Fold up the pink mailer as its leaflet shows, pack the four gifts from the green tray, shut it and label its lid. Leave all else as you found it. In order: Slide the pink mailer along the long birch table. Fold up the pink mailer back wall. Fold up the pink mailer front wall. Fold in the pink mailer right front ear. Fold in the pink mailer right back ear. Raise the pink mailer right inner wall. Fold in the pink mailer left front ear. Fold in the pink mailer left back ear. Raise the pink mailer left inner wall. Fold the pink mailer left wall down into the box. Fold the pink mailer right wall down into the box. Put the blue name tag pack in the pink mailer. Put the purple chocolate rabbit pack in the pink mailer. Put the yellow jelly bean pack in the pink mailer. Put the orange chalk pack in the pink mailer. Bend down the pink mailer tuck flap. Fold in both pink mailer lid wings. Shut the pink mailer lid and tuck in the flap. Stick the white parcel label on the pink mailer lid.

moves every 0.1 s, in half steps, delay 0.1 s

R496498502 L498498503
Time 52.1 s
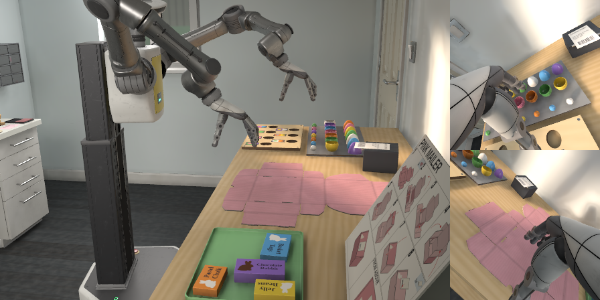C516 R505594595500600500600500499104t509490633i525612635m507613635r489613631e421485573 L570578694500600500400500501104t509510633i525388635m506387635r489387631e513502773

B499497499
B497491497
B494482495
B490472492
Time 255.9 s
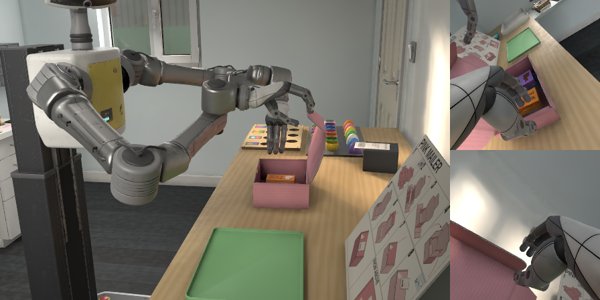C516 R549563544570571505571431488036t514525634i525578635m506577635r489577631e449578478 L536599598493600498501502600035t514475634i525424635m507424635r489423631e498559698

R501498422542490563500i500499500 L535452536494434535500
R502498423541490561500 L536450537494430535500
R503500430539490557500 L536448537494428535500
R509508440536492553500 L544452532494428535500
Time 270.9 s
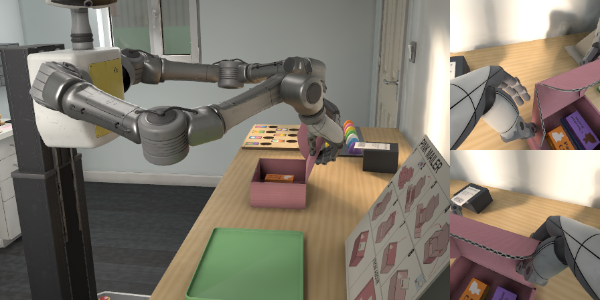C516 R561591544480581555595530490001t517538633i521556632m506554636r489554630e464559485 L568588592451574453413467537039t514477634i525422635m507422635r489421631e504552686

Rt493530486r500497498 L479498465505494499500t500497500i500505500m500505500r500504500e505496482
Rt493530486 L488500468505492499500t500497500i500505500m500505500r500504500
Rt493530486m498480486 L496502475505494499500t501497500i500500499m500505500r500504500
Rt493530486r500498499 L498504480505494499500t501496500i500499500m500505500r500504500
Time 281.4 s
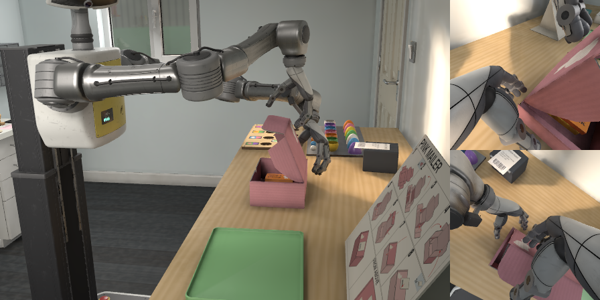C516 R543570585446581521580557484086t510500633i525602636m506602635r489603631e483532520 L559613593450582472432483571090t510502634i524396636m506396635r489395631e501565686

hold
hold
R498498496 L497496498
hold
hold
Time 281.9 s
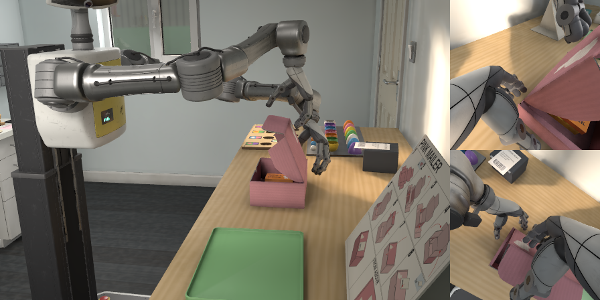C516 R543570585446582521580557484086t510500633i525602636m506602635r489603631e483532520 L559612593450582472432483571090t510502634i524396636m506396635r489395631e501565686

L497498498
hold
R501510498502500504500 L492498502
R510528499503502511500 L482498511500504500500
R515544502503504515500 L482498511
R516546504503502518500
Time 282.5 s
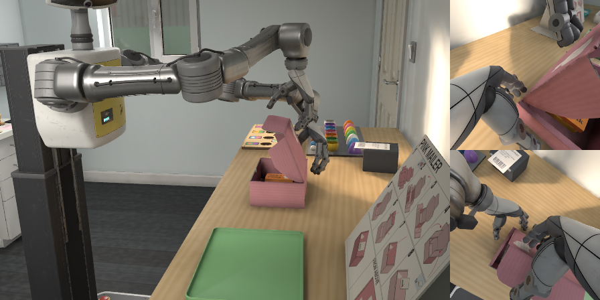C516 R544574585442578523577562484086t510500633i525602636m506602635r489603631e484535524 L557612595450582473433483572090t510502634i524396636m506396635r489395631e501565688

R511534501502502513500 L495498501
R502516497501502505500
hold
R495496497
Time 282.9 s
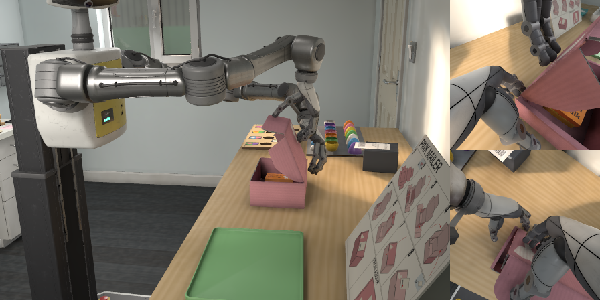C516 R547580585436573525572568484086t510500633i525602636m506602635r489603631e485537528 L556613595449582473433483572090t510502634i524396636m506396635r489395631e500565688

Rt500502500r500499500
R490504501496500486500t501505501i500497500m500496500r500496500
R477516503492500466500t501508501i500493500m500493500r500492500
R466526503489500450500t500501500i500490500m500490500r500490500
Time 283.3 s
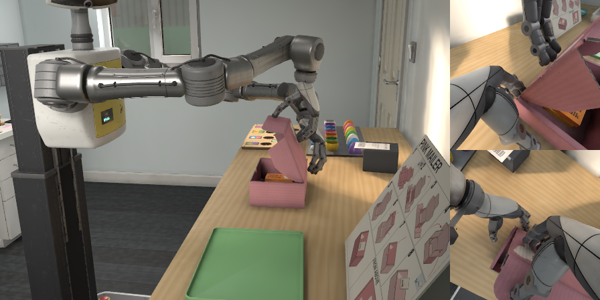C516 R546580585441578523576563483081t511502634i525600636m506600635r489600631e484539522 L556613595449582473433483572090t510502634i524396636m506396635r489395631e500565688

R460528505489500447500i500490500m500490500r500490500
R462530506489500447500t500501500i500501500m500501500r500496500
R463532509489500447500t501511501i499500500m500503500
R468532507489498450500t501511501i500498500m500500499
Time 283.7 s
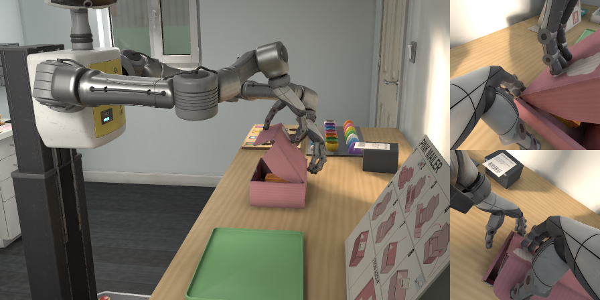C516 R540587586474595516593529479075t511502634i525593636m506593636r489590631e479545508 L556612595449582473433483572090t510502634i524396636m506396635r489395631e500565688

R477528503489498455500t500509500i500496500m500497500r500498500
R488524500492500458500t500506500i500497500m500497500r500497500e490528485
R493524501492500461500t500506500i500497500m500497500r500496500
R495524501493500464500t500506500i500497500m500496500r500496500
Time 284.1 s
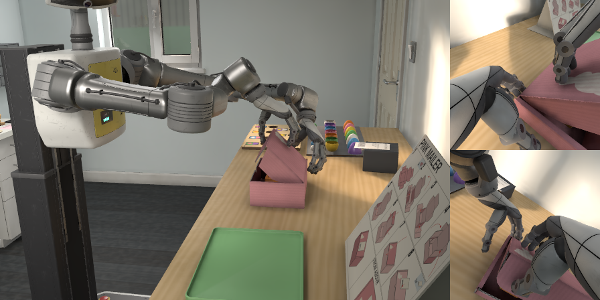C516 R538592587506599509598497479064t512510634i525589636m506591635r489588631e477551504 L556612595449582473433483572090t510502634i524396636m506396635r489395631e500565688

R495524501492500466500t500506500i500497500
R493524501492500470500t500507500i500497500m500497500r500497500
R490522501493500475500t500507500m500498500r500497500
R488522500496500479500t500507500 Li501502500
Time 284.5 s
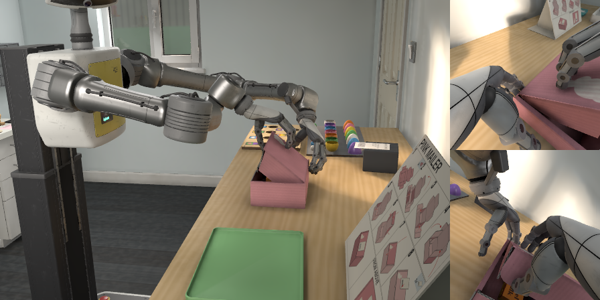C516 R537596587527596504594474480058t512512634i525586636m506587635r489584631e476557504 L556612595450582473433483572091t510502634i524394635m506396635r489395631e500565688

R486524501497500477500t500507500r500499500e495528504
R487526499495500476500t500507500e495526504
R488524500494502478500t500506500m500499500e496528507 Li501503501
R493518501496502486500t500508499i500496499m500497499e497520505
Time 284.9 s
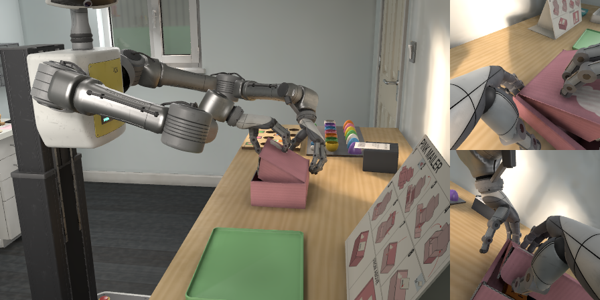C516 R535600588540592502590461481058t512512635i525586636m506587635r489584631e475561504 L556613595450582473433483572091t510502634i525394635m506396635r489395631e500565688

Rt500507499
Rt500507499m500496500 Li500504501
R499502497500500500500t500507499
Rt500508499
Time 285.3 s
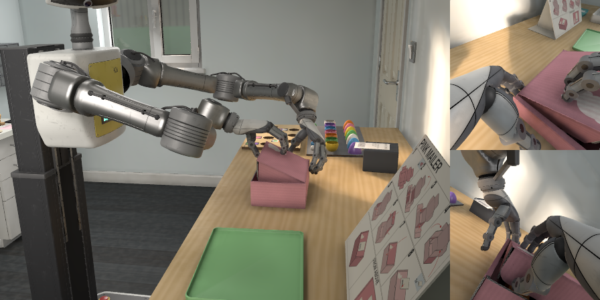C516 R535602588546589501587455481057t512513634i525585635m507587635r489584631e475563505 L556612595450582473433483572091t510502634i525394635m506396635r489395631e500565688

R498498499500500500500t500507500
R498498499t500507500 Li501505501
Rt500507499
Rt500507499i500498500 Li500504500
Rt500507499
R498498499 Li500504500
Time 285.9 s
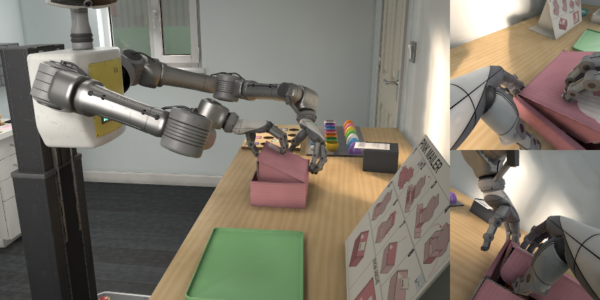C516 R534602588546589501587455481056t512513634i525585635m507587636r489584631e475563505 L556612595450582472433483572091t510502634i525395635m506396635r489395631e500565688

hold
hold
hold
R502502497504502514500t500505500m500498499
R506502497506502529500t500501500i500499500m500499500r500499500 Li500504501
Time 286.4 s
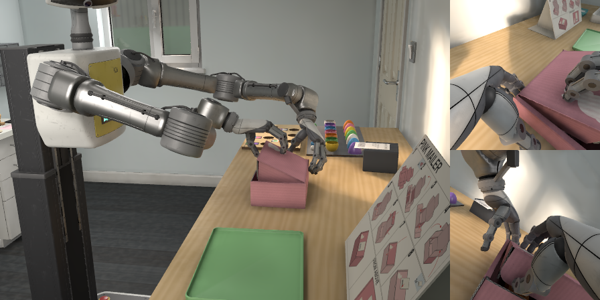C516 R534602588545589501588456481056t512513634i525584635m507587635r489584631e475563505 L556613595450582473433483572090t510502634i525396635m506396635r489395631e500565688

R507500495508502542500t500499500i500501500m500501500r500501500
R509496496511502550500i500502500r500502500e506468497 Li501504501
R509492496513500554500t500501500i500503500m500501501r500502500e508460498 Li501504501
R509492496513500554500t500502500m500502501r500502500
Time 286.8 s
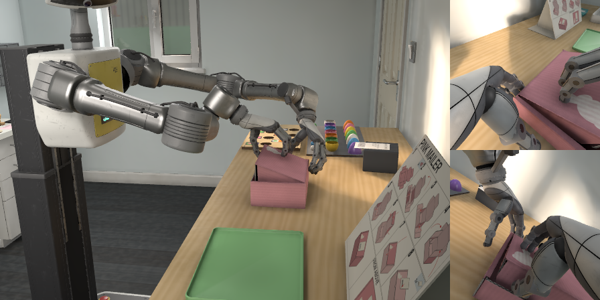C516 R535601588517598506596484478063t512508634i525585635m507588635r489585631e476557504 L556612595450582473433483572091t510502634i525395635m506396635r489395631e500565688

R507498495512500548500t500501500i500504500m500505501r500504500
R505502496510500538500i500504500m500506501r500504500
R502504497506500522500m500507501r500503500
R498500499m500506501 Li500504501
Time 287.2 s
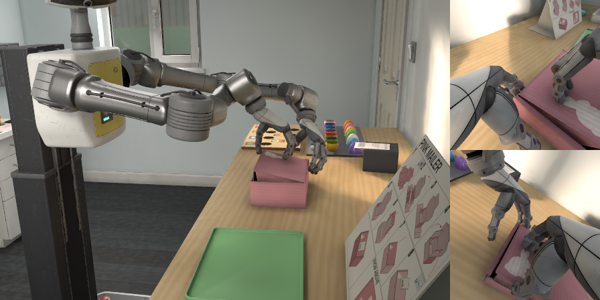C516 R536601587487598513596515478066t512508634i525589635m507590635r489589631e477554505 L556613595450582473433483572090t510502634i525396635m506396635r489395631e500565688

R496498500501500503500m500506501
hold
hold
R498500499
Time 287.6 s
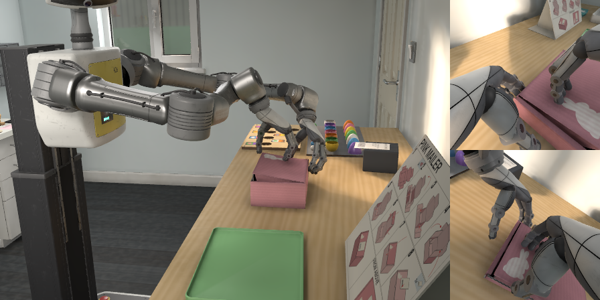C516 R535601587485598514596518478068t512508634i525590635m507594635r489590631e477553506 L556612595450582473433483572090t510502634i525396636m506396635r489395631e500565688

R498504499
R497508498m499502501 Li500503500
R496512500
R496512500m499501501 Li500502500
R497512498m500501501
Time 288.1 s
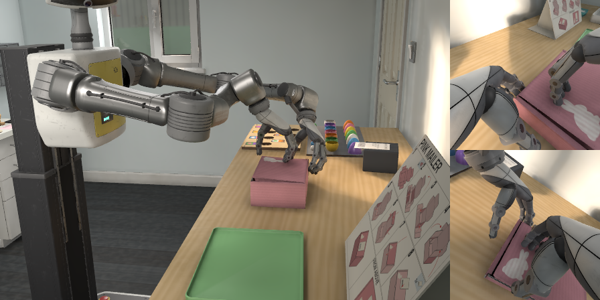C516 R535603588485598514596518478068t512508634i525590635m506594636r489590631e477554506 L556613595450582473433483572090t510502634i525396635m506396635r489395631e500565688

R497510498
R496512500m500501500
R496510500
R496510500m500501500
